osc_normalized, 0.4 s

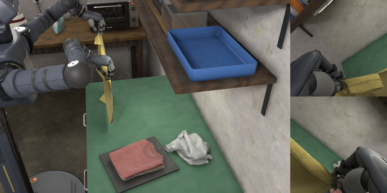R 468 -58 1138, 21 -1 -98, 98 1 21, 0, tips 14 39 125, 22 52 126, 2 52 126, -12 47 122, -28 49 109. L 468 252 1227, 21 0 -98, -98 0 -21, 0, tips 14 -39 125, 22 -50 126, 4 -50 125, -12 -47 122, -27 -49 109. Base. Camera 389 -1311 1856, 16 81 -56, 98 -21 -2

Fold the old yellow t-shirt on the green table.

[0.153, -0.002, -0.110, 0.002, -0.020, -0.001, 0.99, 0.000, 0.000, 0.000, 0.000, 0.000, 0.000, 0.000, 0.000, 0.000, 0.000, 0.000, 0.000, 0.000, 0.000, 0.000, 0.150, 0.000, -0.110, 0.004, -0.029, 0.000, 0.99, 0.000, 0.000, 0.000, 0.000, 0.000, 0.000, 0.000, 0.000, 0.000, 0.000, 0.000, 0.000, 0.000, 0.000, 0.000, 0.000, 0.000, 0.000]
